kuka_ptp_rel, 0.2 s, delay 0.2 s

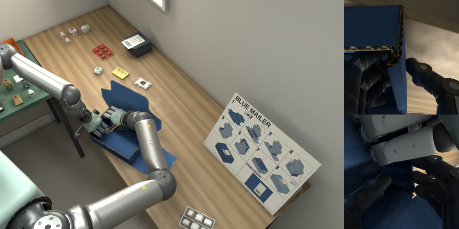R joints 72 22 -86 82 -42 13 58, 567 132 74, -2 79 -62, 0 62 79, 24, tips 0 -23 145, 23 19 146, 0 19 147, -23 24 147. L joints 100 35 -116 117 -64 -19 77, 515 152 33, 30 -1 -95, 3 100 0, 4, tips 0 12 143, 23 -13 146, 0 -10 146, -23 -8 145. Torso joints 689. Base. Camera 113 -603 1200, 47 37 -80, 63 -78 0

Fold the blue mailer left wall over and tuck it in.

R: PTP_REL {A1 -0.19, A2 -0.15, A3 -0.11, A4 -0.39, A5 0.04, A6 0.19, A7 -0.50}
R: GRIP(21.7)
R: SET_thumb({thumb_x 0.0, thumb_y -6.9, thumb_z 2.5})
R: SET_index({index_x 0.0, index_y 4.1, index_z 1.2})
R: SET_middle({middle_x 0.0, middle_y 3.9, middle_z 1.0})
R: SET_ring({ring_x 0.0, ring_y -2.3, ring_z 0.4})
L: PTP_REL {A1 -0.01, A2 -0.37, A3 -0.01, A4 -0.23, A5 -0.35, A6 0.05, A7 0.49}
L: GRIP(0.0)
L: SET_thumb({thumb_x 0.0, thumb_y 1.3, thumb_z 0.9})
L: SET_middle({middle_x 0.0, middle_y -1.3, middle_z 0.6})
L: SET_ring({ring_x 0.0, ring_y -1.7, ring_z 0.9})
